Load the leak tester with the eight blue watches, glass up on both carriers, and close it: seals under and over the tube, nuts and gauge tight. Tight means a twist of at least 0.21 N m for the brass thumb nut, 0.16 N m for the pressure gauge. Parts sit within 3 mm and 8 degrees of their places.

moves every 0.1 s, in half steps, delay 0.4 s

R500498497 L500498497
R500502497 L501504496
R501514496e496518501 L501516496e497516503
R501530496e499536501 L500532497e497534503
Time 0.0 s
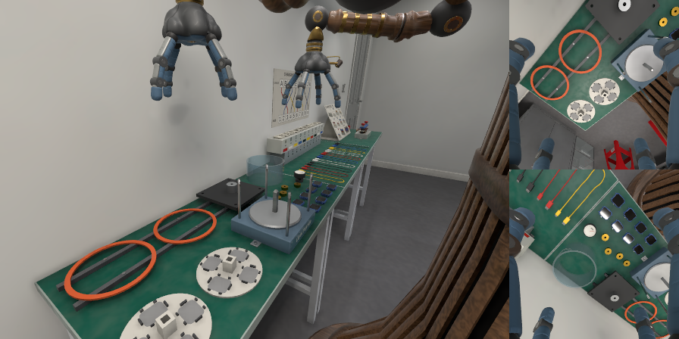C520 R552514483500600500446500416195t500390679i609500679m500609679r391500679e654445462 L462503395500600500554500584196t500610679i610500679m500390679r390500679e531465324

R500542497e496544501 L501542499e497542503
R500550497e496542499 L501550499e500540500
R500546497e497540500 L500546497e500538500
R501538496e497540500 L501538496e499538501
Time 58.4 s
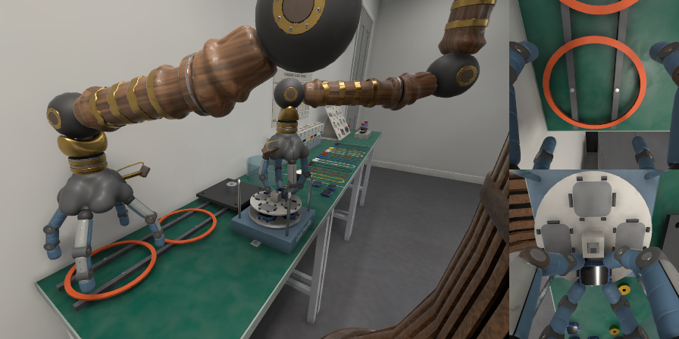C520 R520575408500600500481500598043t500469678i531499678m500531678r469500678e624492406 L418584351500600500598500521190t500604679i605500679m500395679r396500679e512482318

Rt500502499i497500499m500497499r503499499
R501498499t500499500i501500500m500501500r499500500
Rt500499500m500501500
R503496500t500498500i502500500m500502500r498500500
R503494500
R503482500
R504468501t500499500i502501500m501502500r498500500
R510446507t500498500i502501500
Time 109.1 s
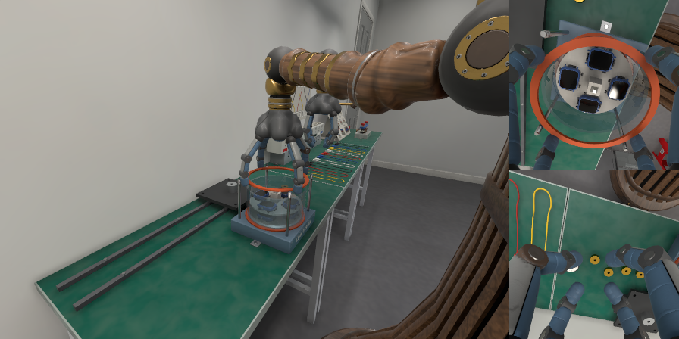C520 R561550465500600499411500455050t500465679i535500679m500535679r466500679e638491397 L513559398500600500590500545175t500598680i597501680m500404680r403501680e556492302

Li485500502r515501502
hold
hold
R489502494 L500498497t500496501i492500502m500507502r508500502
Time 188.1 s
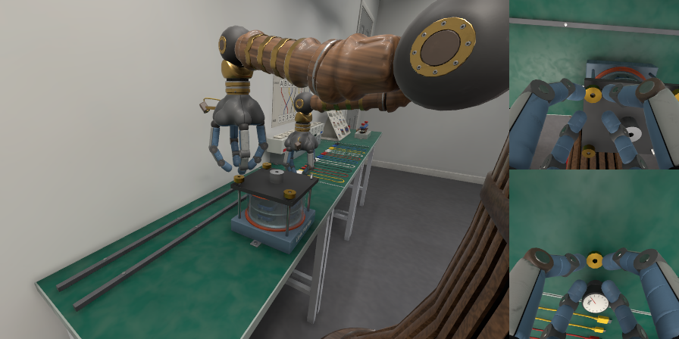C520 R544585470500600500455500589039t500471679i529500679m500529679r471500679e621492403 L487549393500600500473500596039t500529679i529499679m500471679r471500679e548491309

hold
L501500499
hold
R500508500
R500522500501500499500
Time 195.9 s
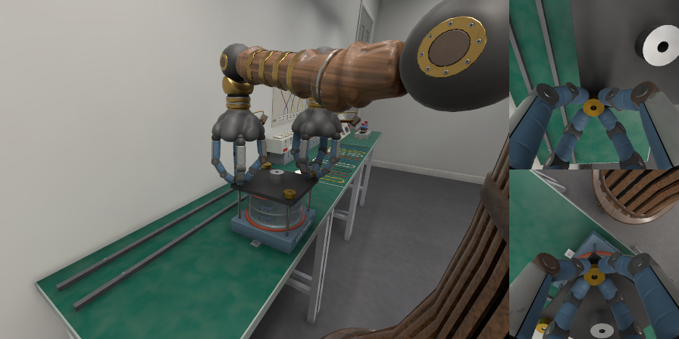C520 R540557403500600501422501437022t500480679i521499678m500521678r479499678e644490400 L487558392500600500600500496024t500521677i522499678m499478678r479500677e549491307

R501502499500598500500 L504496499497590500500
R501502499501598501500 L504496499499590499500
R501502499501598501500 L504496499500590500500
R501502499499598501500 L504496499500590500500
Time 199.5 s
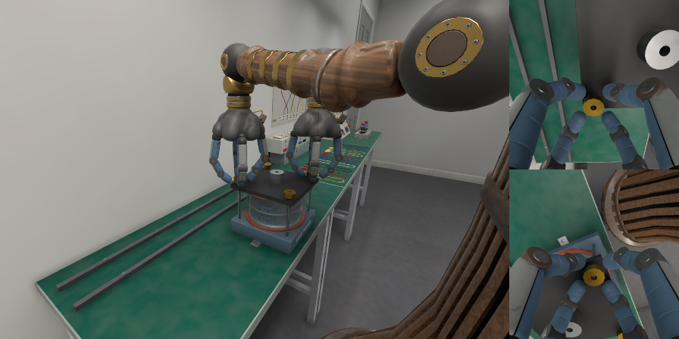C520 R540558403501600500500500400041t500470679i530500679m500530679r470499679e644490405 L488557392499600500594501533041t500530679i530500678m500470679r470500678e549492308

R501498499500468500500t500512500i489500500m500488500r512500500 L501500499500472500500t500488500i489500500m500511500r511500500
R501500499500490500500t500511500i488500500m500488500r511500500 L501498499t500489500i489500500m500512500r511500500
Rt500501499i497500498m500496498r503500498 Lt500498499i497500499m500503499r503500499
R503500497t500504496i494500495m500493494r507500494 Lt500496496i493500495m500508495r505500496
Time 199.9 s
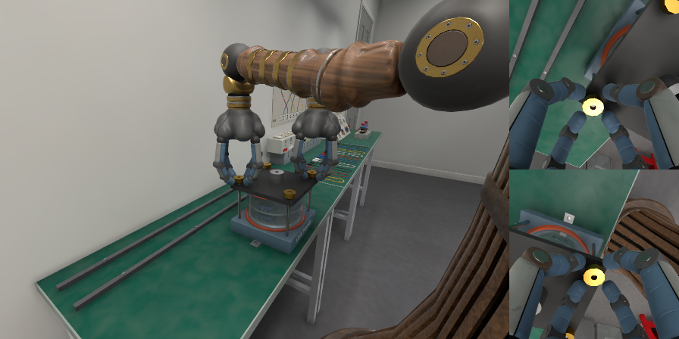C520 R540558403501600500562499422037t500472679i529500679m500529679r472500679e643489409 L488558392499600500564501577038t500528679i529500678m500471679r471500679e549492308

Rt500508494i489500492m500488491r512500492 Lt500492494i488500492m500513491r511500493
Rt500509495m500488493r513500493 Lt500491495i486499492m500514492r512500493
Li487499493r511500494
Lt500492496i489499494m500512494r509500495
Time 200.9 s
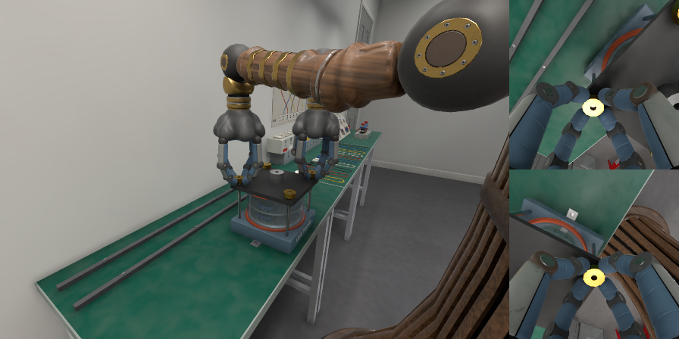C520 R540558403501600500566499425024t500478678i522500677m500522678r478500678e644489409 L488558392500600499561501579026t500522678i523501678m500477678r478500678e549492308

R504496499501596499500 L501496499500588500500t500494497i490501495m502510495r507499496
R504496499501598499500 L501496499500590500500i489501494m503512494r509498495
R504494499500598500500e499500487 L501496499500590500500t500493496i487502493m503514492r510498494
R504494499500596500500m499490495r512498493 L503496500500590500500m503513493
R503496497501596499500 L503496500500590500500r510497495
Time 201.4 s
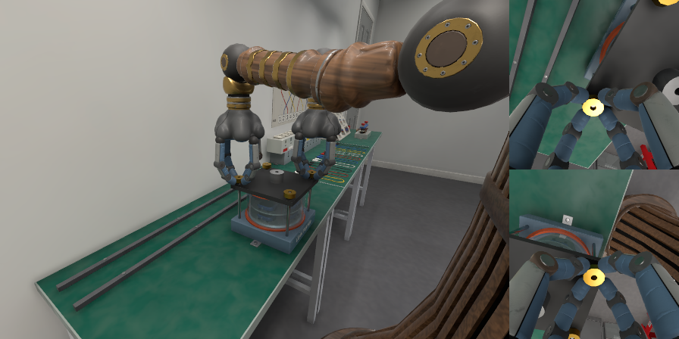C520 R540558403500600500530500405024t500478678i522499677m500521677r478501678e644489406 L488558392499600499586501551025t500521678i523499678m499477678r478501678e549492308

R503496497501598499500 L503496500500590500500i488502494
R504494499500598500500 L503496500500590500500
R504494499500596500500 L503496500500590500500m504513493
R503496497500596500500r513497494 L503496500500590500500
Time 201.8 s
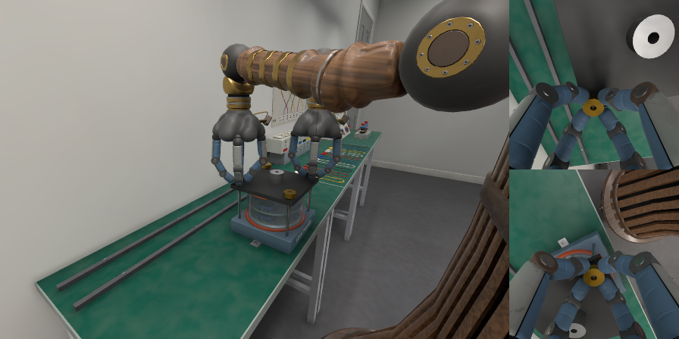C520 R540558403500600500457500410024t500478678i522499677m500522677r478501678e644490403 L487558392499600500599501483025t500521677i522500678m499477678r478501677e549492307

R503496497500598500500 L504496499499590499500
R504496499500598500500 L506496500499590499500
R504496499500598500500 L506496500500590500500
R503496497500596500500 L506496500500590500500
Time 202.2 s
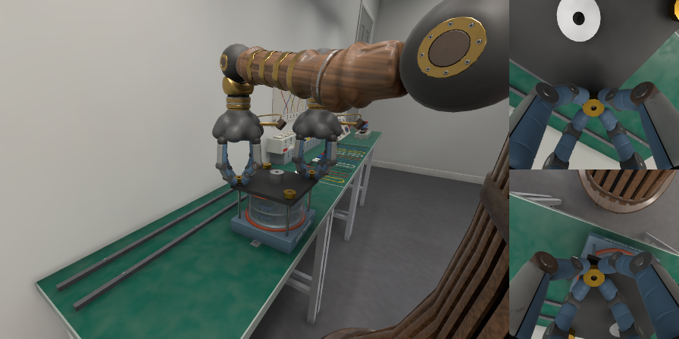C520 R540558403501600500407501464023t500479678i521499677m500522678r478501678e644490398 L487558392499600500564501423025t500521677i522500678m499477678r478501677e549492307

R503496497500596500500 L506496500500590500500
R503496497500598500500 L504496499500590500500t500493497i489503494r511496495
R503496497500598500500 L504496499500590500500
R503496497500596500500i491502495m498489494r512496493 L504496499500590500500
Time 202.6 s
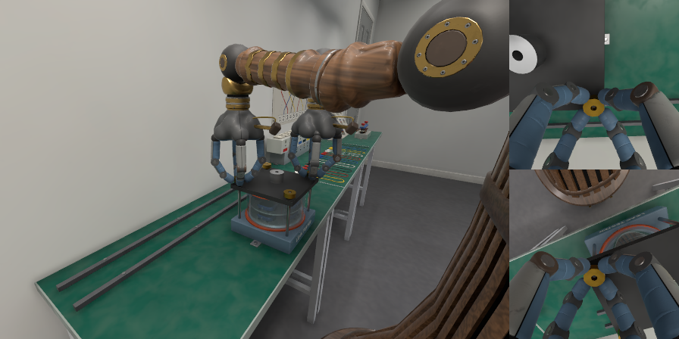C520 R540558403501600500407501538023t500479678i522499677m501522678r478501678e644489394 L487558392500600500499500400024t500521677i522500677m500478678r478501677e549491308

R503496497501596499500 L504496499500590500500
R504496499501598499500 L506496497500590500500
R504496499501598501500e497498483 L506496497500590500500t500492496m501511494r510498494
R503496497501596501500t500506497i493501497m498492497r509498496 L504498499499590501500t500494497i492501496m500508496r508499496
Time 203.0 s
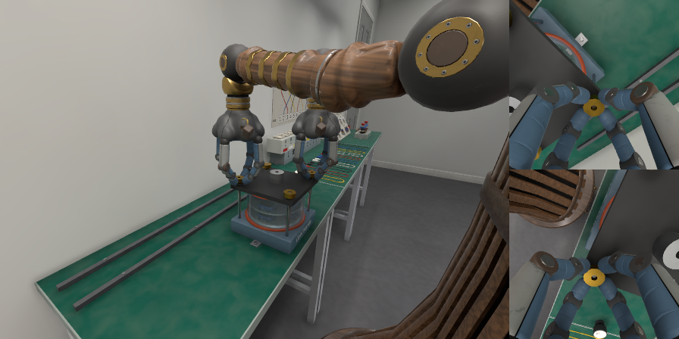C520 R540558403500600500458501591023t500479678i522499677m501522678r479501678e643489389 L487558392500600500435500424024t500522678i522501677m501478677r478500678e549491308

R503496497500596500500t500502499i497500499m499497499r503499499 L504498499499590501500t500498499i497500499m500503499r503500499
R504496499500596500500t500499500i501500500m500501500r499500500 L504496499500588500500t500501500i501500500m500499500r499500500
R504496499500570500500t500499500r499500500 L503498497500564500500t500501500i501500500m500498500r499499500
R501496499501532501500t500498500i501501500m500502500r498500500 L503498497500530500500t500501500i502500500m500498500r498499500
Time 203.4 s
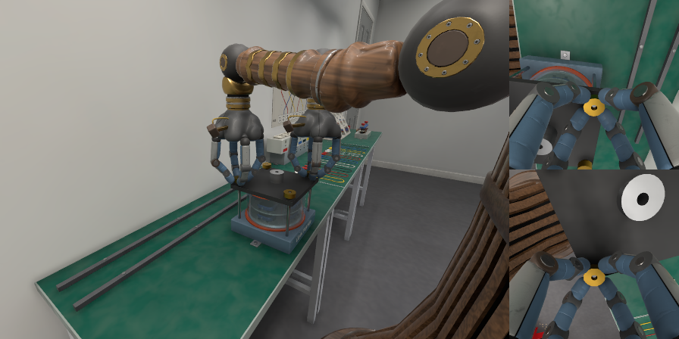C520 R540558403501600500523500597023t500479678i522500677m501522677r479500678e642489385 L487558392500600500403500476024t500522678i522501677m501479677r478499678e549492308

R501498499501482501500t500498500i502501500m500503500r497500500 L503498500500482500500t500502500i503500500m500497500r498499500
R503500500500434500500t500495500i505501500m500505500r494500500 L503498500500436500500t500505499i505500500m500495500r495500500
R503500500500408500500t500495500i506500500m499505500r494500500 L501500499500414500500t500506500m500495501r495501501
R501500499500404500500m499504501r495500501 L501500499500410500500t500504500i504499501m499496501r495501501
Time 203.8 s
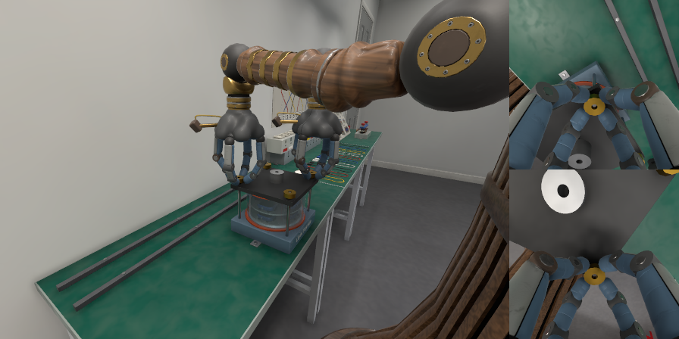C520 R540558403500600500579500561027t500477678i524499678m501523678r478500678e642488380 L488558392499600500408499539027t500524679i523501678m501477677r477500678e549491308

R501498499500404500500t500498501i502500501 L501498499500410500500m499497501
R501498499499404499500m500502501 L501498499500410500500i502499501
R501498499499404499500t500499500 L501498499500410500500
R501500499500406500500m500501500r499500500 L501498499500410500500
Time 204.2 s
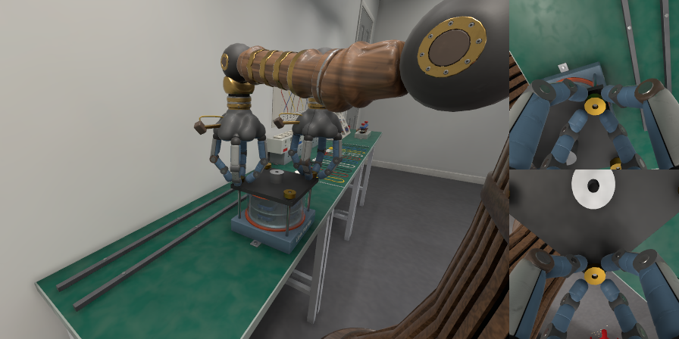C520 R540558403500600500539500592037t500472678i529500678m500528678r472500678e643489385 L488558392499600500400499491038t500529678i528501678m501472678r472500678e549491308

R503500500500406500500 L501498499501410501500
R503498500500404500500 L503498500501412501500
R501498499500404500500 L503500500500412500500
R501498499500406500500 L501500499500410500500
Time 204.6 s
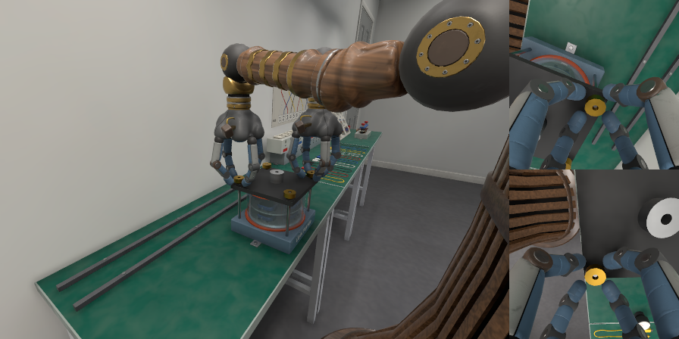C520 R540558403501600500466500594040t500470679i530500679m500530679r471500679e643489390 L488558392500600500430499429040t500530678i530500679m500471678r470500679e549491308

R500500500499406499500 L501498499501410499500
R500500500499404499500 L501498499501410499500
R501498499500404500500 L501498499500410500500
R501498499500406500500 L501498499500412500500
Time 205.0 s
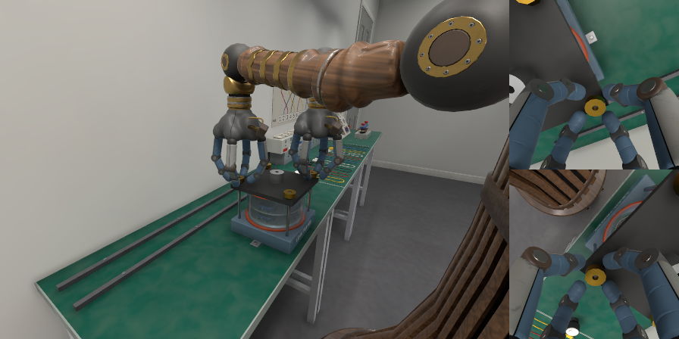C520 R540558403500600500411500545041t500470678i530500679m500530679r470500679e644489394 L488558392499600500493499400040t500530678i530500679m500470678r470500679e549491308

R501498499500406500500 L501498499501412501500
R501498499500404500500e500500525 L501500499501410501500
R501500499500404500500 L501500499500410500500
R501500499499406501500 L501498499500410500500
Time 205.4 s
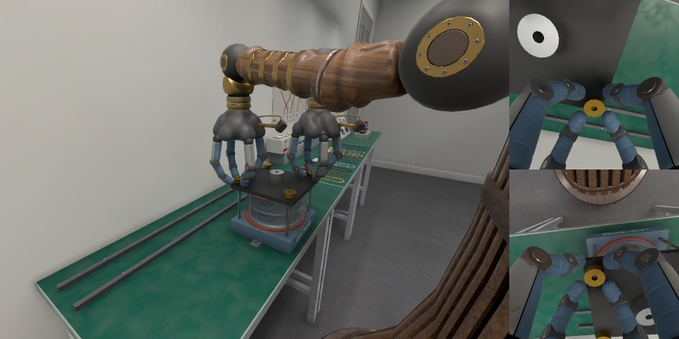C520 R540558403501600500404501472041t500470678i530500679m500530679r470500679e644490398 L488558392500600500559500419040t500530678i530500679m500470678r470500679e549491308

R501498499499406501500 L501498499500410500500
R501498499500406500500 L501498499501412501500
R501500499500406500500 L501498499501412501500
R501500499500404500500 L501500499501410499500
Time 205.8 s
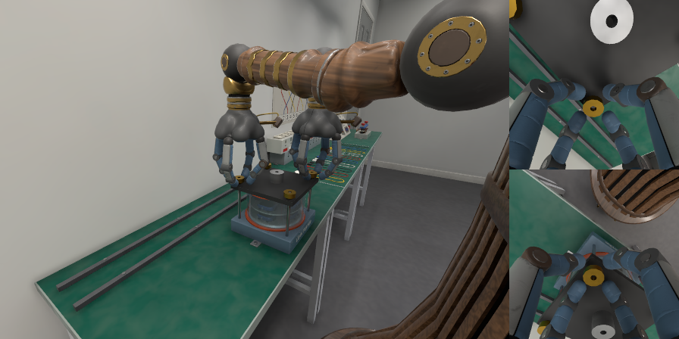C520 R540558403501600500448500414041t500470678i530500679m500530679r470500679e644489403 L488558392500600500597500477040t500530678i530500679m500470678r470500679e549491308

R501498499500404500500 L501500499501410499500
R501498499500422500500t500504500i495500500m500495500r504500500 L501498499501426501500t500496500i495500500m500504500r505500500
R501498499500458500500t500510500i490500500m500489500r510500500 L501498499501460501500t500490500i490500500m500510500r511500500
R503500497500486500500t500511500i488500500m500488500r512500500 L503498497500486500500t500489500i488500500m500511500r512500500
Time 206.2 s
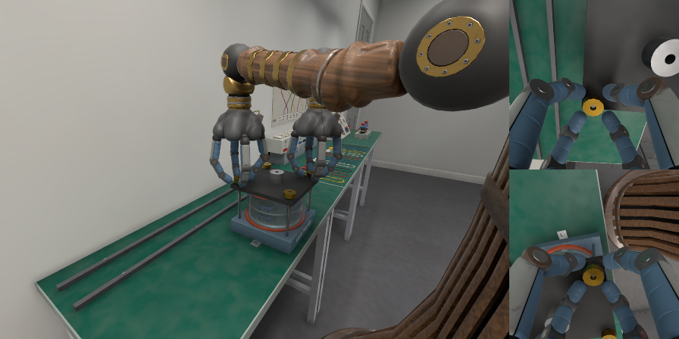C520 R540558403501600500520500402041t500470678i530500679m500530679r470500679e644489407 L488558392500600500589501545040t500530678i530500679m500470678r470500679e549491308

Rt500501500i498500499m500497499r502500499 Lt500499500i498500499m500502499r503500499
Rt500502498i495500497m500495497r505500497 Lt500499498i494500496m500505496r505500496
R503500497500500500500t500507495i490500493m500490493r510500493 Lt500495495i488500492m500510493r510500493
R501498499t500507497i492500496m500492496r509501496 Lt500495497i489500494m500509495r509500495
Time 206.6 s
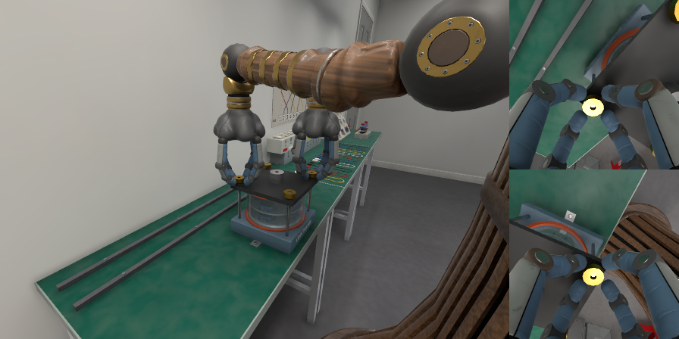C520 R540558403501600500563499422028t500476679i524500679m500524679r475500679e643489410 L488558392500600500561500579029t500523679i524500679m500476679r476500679e549491308

Rt500506497m500494497 Li490500495
R501496499501520501500i494500497r508500496 L501496499500518500500r507500496
R501498499501558501500 L501496499500554500500
R501498499500586500500i493500496m499493496 L501496499500580500500i490500495r508499496
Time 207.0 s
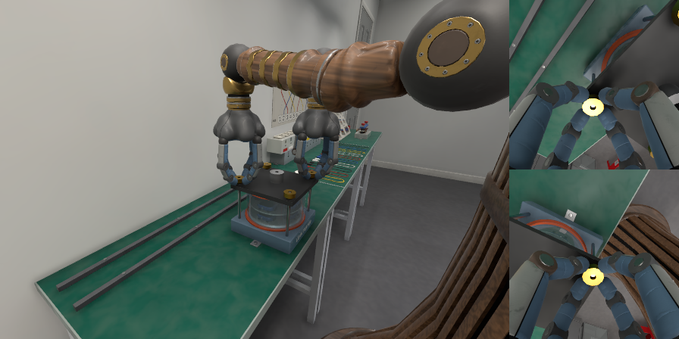C520 R540558403501600500563499422024t500477678i521500678m500521678r478499678e644489410 L488558392500600500560500580026t500522677i523500679m500477678r479500678e549491308

R503498497500596500500t500506497i491500496m499491495r510499495 L501496499500590500500t500495497i488500494m500510495r510499495
R501498499500596500500t500508496i489500495m499489494r512499494 L501496499500590500500t500493497i486500493m501512494r512499494
R501496499500596500500 L503496500500590500500
R503496500501596499500 L503496500500590500500t500494497
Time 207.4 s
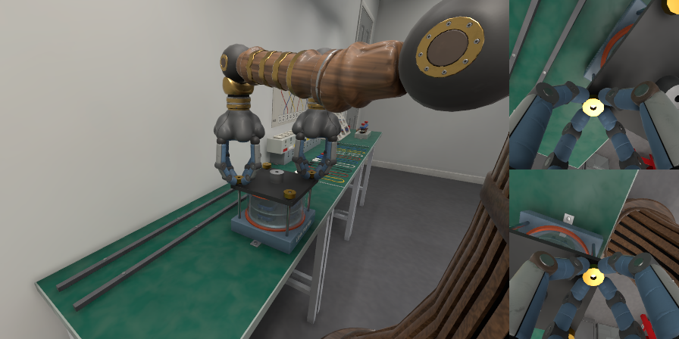C520 R540558403500600500537500407023t500478678i521500678m500521678r478500678e644489407 L488558392500600500580500560025t500522677i523500678m500478677r479500678e549491308

R503498500501596499500 L503496500500590500500
R503498500500596500500 L503496500500590500500
R503496500501596501500 L503496500500590500500
R504498499501596501500e497500489 L503496500500590500500
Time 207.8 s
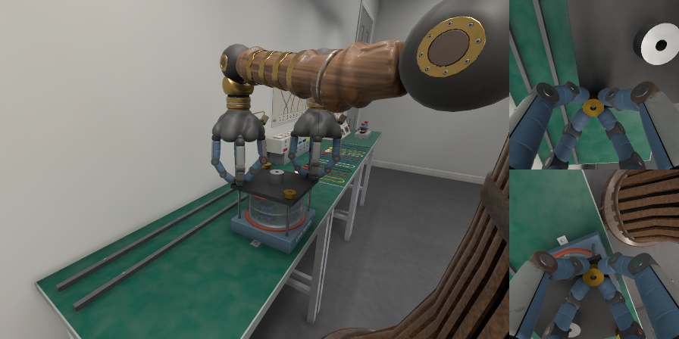C520 R540558403500600500464500407023t500478678i520500678m500521678r478500678e644490402 L488558392500600500600500494024t500521677i523500678m500478677r479500678e549491308

R504498499500596500500 L503496500499590501500
R504496499500596500500 L504496501499590501500
R504498499500596500500i490498494r512498493 L506496500500590500500
R504498499500596500500 L504496499500590500500
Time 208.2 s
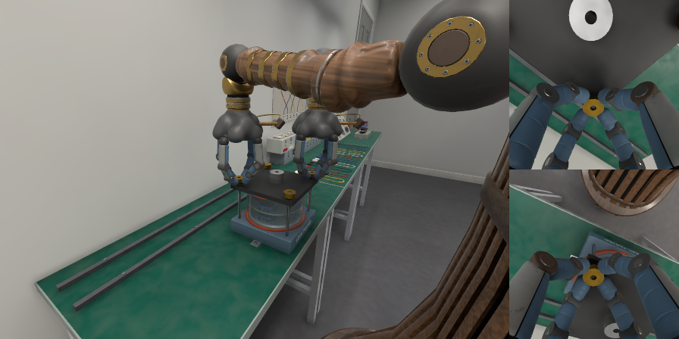C520 R540558403500600500410500457023t500478678i520500678m500521678r478500678e644489399 L487558392500600500572500431024t500521677i522500678m500478677r479500678e549491307

R504498499500596500500 L504496499500590500500
R504498499500596500500 L504496499499590499500
R504496499500596500500 L504496499499590499500i488499494r513499493
R506496497501596499500 L506496500500588500500
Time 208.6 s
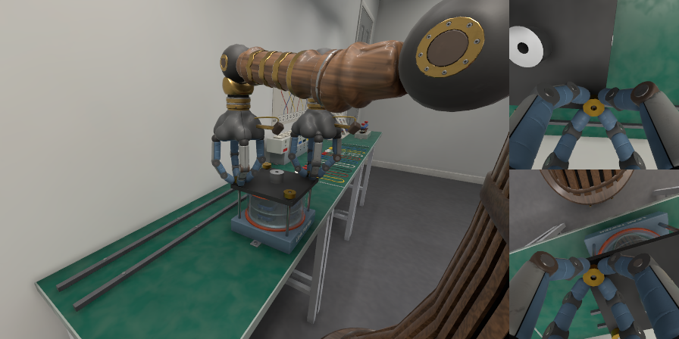C520 R540558403500600500405500530023t500478678i521500678m500521678r478500678e644489394 L487558392499600500510500400024t500521677i522500678m499478677r479500678e549491307

R506496497501596499500 L504496499500588500500
R506496497500596500500 L506496497500590500500
R506496497500596500500 L506496497500590500500
R504496496500596500500 L506496497500590500500
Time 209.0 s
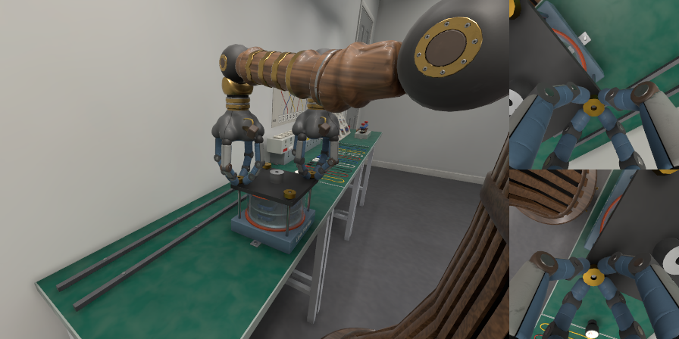C520 R540558403500600500443500582023t500478678i521500677m501521678r478500677e643489391 L487558392500600500450500413024t500521677i522501678m499478677r479500678e549491308

R504498496501596501500t500505497i494500497m499494497r506498497 L504496499500590500500t500496498i493499496m501506497r507499496
R504496496501596501500t500501500i499500500m500499500r501500500e496498482 L504496499500590500500t500499500i499500500m500501500r501500500
R504496496500588500500t500499500i501500500m500501500r499500500 L506496497500582500500t500501500i501500500m500499500r499500500
R503498497500554500500t500498500i501500500m500501500r498500500 L503498497500552500500t500501500i501500500m500498500r498500500
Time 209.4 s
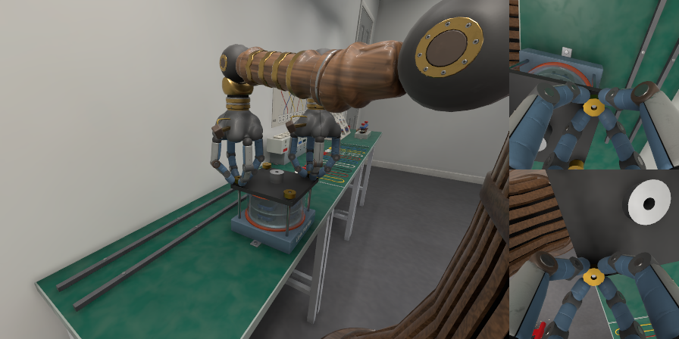C520 R540558403501600500524500597023t500478678i521499677m501521678r478500677e642489384 L487558392500600500404500474024t500522677i522501678m499479677r479501678e549491308

R503498497500512500500t500498499i501500499m499502499r498500499 L503500497500512500500t500501499i502500499m500497499r498499499
R503500497500460500500t500497499i502501499m499502499r497500499 L501498499500462500500t500502499i502500500m500497500r498499500
R503500500500420500500t500495501i505501500m499506500r495500501 L503498500500424500500t500503499i504500500m500497500r496499500
R503498500500404500500i506501500m499506501r495500501 L501498499500412500500i503500500r497500500
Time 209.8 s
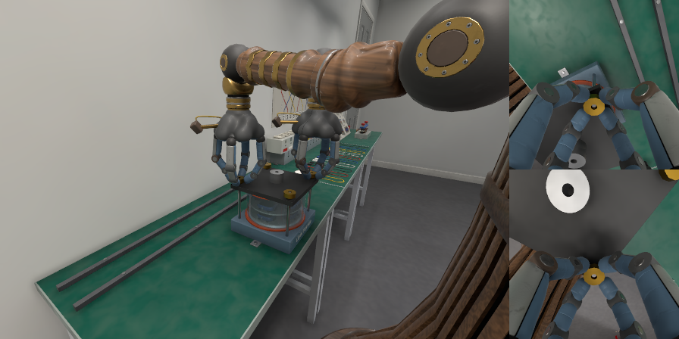C520 R540558403500600500580500560026t500477678i523499678m502522678r478500678e642488380 L488558392500600500407500536027t500524678i524501679m499478678r477501678e549491308

R500498500500402500500t500497501i505500501r496500502 L501500499500410500500t500502501i503499500m500497501r496500500
R500500500499404499500i502500501r497500501 L501500499500410500500t500502501i503499500m500497501
R501500499499404499500t500499500 L501498499500410500500m500497502r497500501
R501498499500404500500 L501498499500410500500t500502501
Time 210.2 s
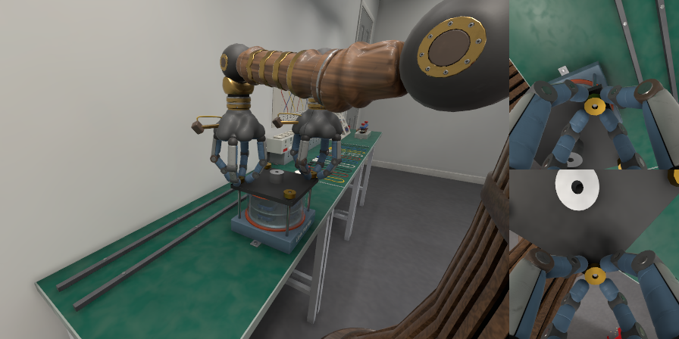C520 R540558403500600500552500585034t500472678i527500678m501526678r474500677e643489384 L488558392500600500400500502033t500527677i527501678m499474677r474500678e549492308

R501498499500404500500 L501498499500410500500i501500501m501498501
R501498499500404500500m500501500 L501498499500412500500
R501500499500406500500 L501498499500412500500
R501500499499406499500 L501500499500410500500
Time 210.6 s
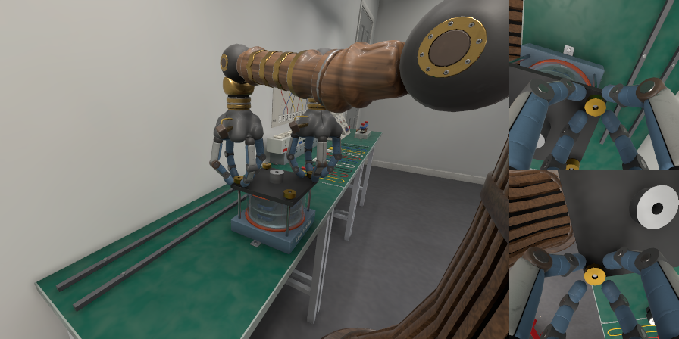C520 R540558403501600500488500599039t500470679i530500679m500529678r470500679e643489388 L488558392500600500418500443038t500529678i529500678m499472678r471501678e549492308

R503498500499404499500 L501500499500410500500
R501498499500404500500 L501498499500410500500
R501498499500404500500 L501498499500410500500
R501498499500404500500 L503498500501412501500
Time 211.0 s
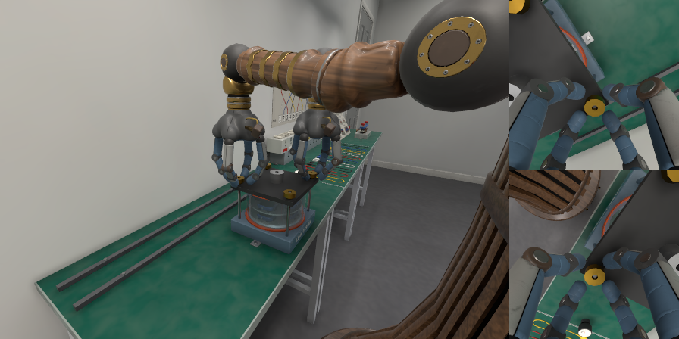C520 R540558403500600500418500557040t500470679i530500679m500530678r470500679e643489393 L488558392500600500482500402041t500530679i531500679m500470679r470501679e549492308

R501500499499404501500 L501498499501412501500
R501500499500404500500 L501498499500410500500
R501498499500404500500 L501500499500410500500
R501498499499404499500e497500525 L501500499500412500500
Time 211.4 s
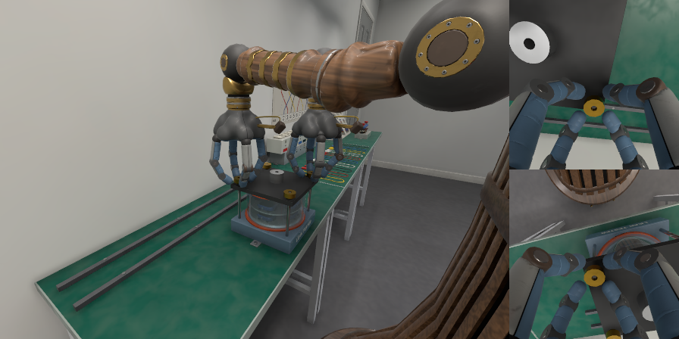C520 R540558403501600500401501485040t500470679i530500679m500530678r470500679e644490398 L488558392500600500550500414041t500530679i531500679m500470679r470501679e549492308

R501500499500406500500 L501498499503412500500
R501500499500406500500 L501498499501410501500
R501498499500404500500 L501498499500410500500
R501498499500404500500 L501498499500410500500
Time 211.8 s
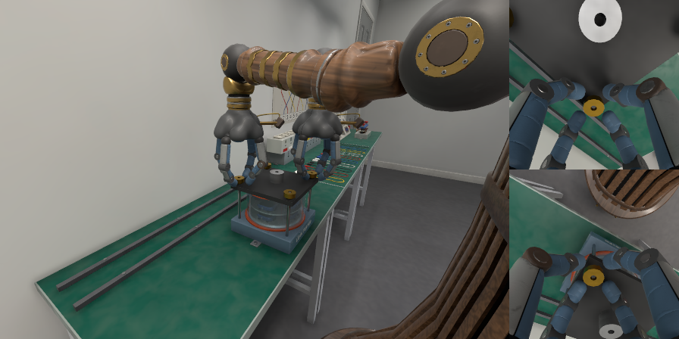C520 R540558403500600500431500427040t500470679i530500679m500530678r470500679e644490401 L488558392499600499591500458041t500530679i531500679m500470679r470501679e549491308

R501500499500404500500 L500500497501410501500
R501500499500406500500t500501500i498500500m500499500r501500500 L501500499501414501500t500498500i498500500m500503500r501499500
R501498499499434501500t500507500i493500500m500494500r507500500 L501498499500440500500t500493500i492500500m500508500r507499500
R501498499499472501500t500512500i488500500m500489500r512500500 L501498499500472500500t500488500i487500500m500513500r512500500
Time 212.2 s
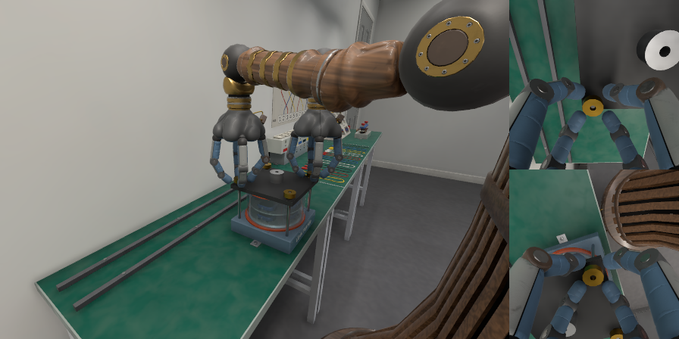C520 R540558403501600500499500400040t500470679i530500679m500530678r470500679e644489406 L488558392500600499596500527041t500530679i531500679m500470679r470501679e549491308

R501498499500492500500t500511500i489500500m500489500r512500500 Lt500491500i491500499m500505499r509500500
Rt500501499i497500498m500498499r503500498 Lt500498499i495500497m500506497r504500498
R503500497t500503496i494500495m500496496r506500495 Lt500495496i490500493m500511493r508500494
Rt500507494i489500492m500491493r511499492 Lt500492494i485500491m500517491r513500492
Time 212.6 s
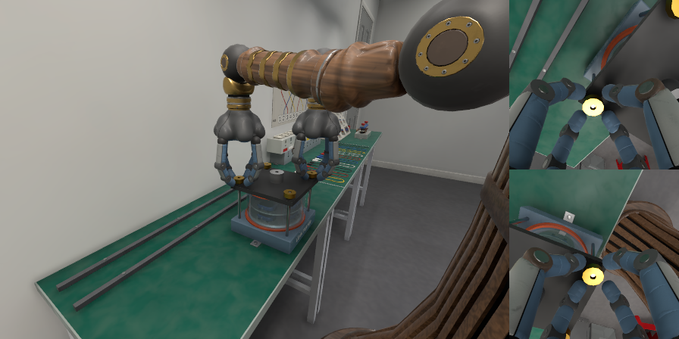C520 R540558403501600500562499421033t500474679i527500679m500527679r473500679e644489410 L488558392500600499562501578032t500526679i527500680m500474680r473500679e549491308

R503498497501504501500t500506496i493500495m500494496r508500495 L503498497500502500500m500515492r512500493
R503496497501534501500i494500496m500496497 L503496497500530500500i487499493r511500494
R503496497500574500500m500496498 L503496497500568500500
R503496497500594500500i493500497r508499496 L503496497500586500500i487501493r510499494
